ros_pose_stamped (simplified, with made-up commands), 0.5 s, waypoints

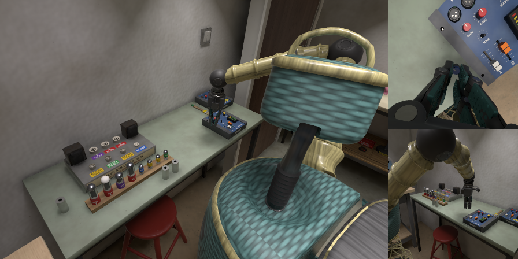R 625 -332 94, 0 1 -100, -76 -65 -1, 13. Base. Camera -89 347 741, 64 -50 -59, -59 -81 5
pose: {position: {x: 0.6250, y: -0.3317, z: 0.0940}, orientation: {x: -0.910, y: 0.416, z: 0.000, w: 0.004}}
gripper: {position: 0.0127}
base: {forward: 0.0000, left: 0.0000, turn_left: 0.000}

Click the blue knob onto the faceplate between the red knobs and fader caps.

pose: {position: {x: 0.6457, y: -0.4029, z: 0.0836}, orientation: {x: -0.868, y: 0.497, z: 0.000, w: 0.000}}
gripper: {position: 0.0003}
